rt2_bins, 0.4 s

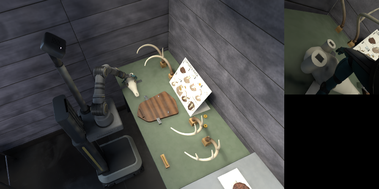R 393 389 45, 0 0 -100, 100 0 0, 81, tips 13 -31 89, 18 110 90, 3 110 91. Base. Camera 151 -884 1460, 16 59 -79, 92 -38 -9

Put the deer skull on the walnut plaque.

0 128 128 113 128 128 128 0 128 128 128 128 128 128 128 128 128 128 128 128
